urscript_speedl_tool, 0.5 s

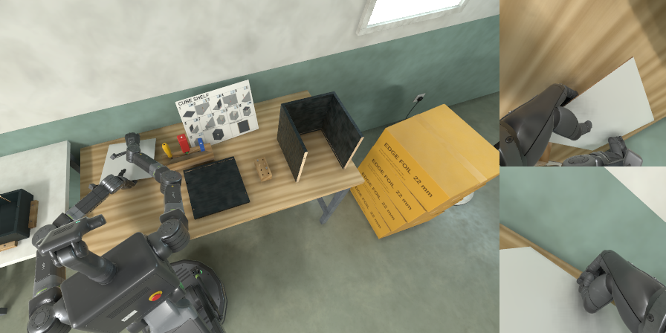R -715 1252 920, -24 87 43, -27 -49 83, 0, tips 21 44 80, 17 49 125, 6 43 75, -10 40 66, -23 39 60. L -682 1214 685, -16 32 93, -6 -95 32, 23, tips 15 -28 124, 21 -65 125, 4 -66 125, -12 -66 122, -27 -68 110. Base. Camera 2033, -1 86 51, 100 2 0

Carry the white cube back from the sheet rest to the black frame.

speedl(in_tool([0.000, 0.000, 0.000, 0.00, 0.00, 0.00]), a=5) # right
rq_move(255) # right
set_thumb([0.000, 0.000, 0.000]) # right
set_index([0.000, -0.003, -0.001]) # right
set_middle([0.000, 0.000, 0.000]) # right
set_ring([0.000, 0.000, 0.000]) # right
set_little([0.000, 0.000, 0.000]) # right
speedl(in_tool([0.000, 0.000, 0.000, 0.00, 0.00, 0.00]), a=5) # left
rq_move(227) # left
set_thumb([-0.001, -0.014, 0.001]) # left
set_index([0.000, 0.011, 0.000]) # left
set_middle([0.000, 0.015, 0.000]) # left
set_ring([0.000, 0.015, 0.000]) # left
set_little([0.000, 0.016, -0.001]) # left
set_base([0.000, 0.000, 0.000])
